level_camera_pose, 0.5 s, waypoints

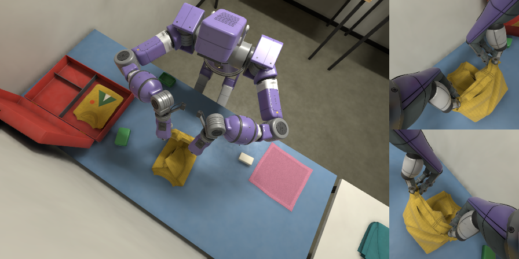R -52 924 299, 10 97 22, -13 23 -96, 0, tips 15 37 125, 21 51 126, 3 52 126, -13 47 122. L 78 924 241, 10 97 23, 63 -24 74, 1, tips 15 -36 125, 21 -51 126, 5 -53 125, -13 -47 122. Base. Camera 1899, 7 94 32, 100 -8 0
R487731325510597522487523404000t500500500i500500500m500500500r500500500 L519731310510597523563476574001t500500500i500500500m500500500r500500500 B500500500

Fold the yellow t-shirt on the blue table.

Rt504534483i498481491m501490495r500501500 L520731310510597523563476574000t504467485i498519491m500509495 B533501500
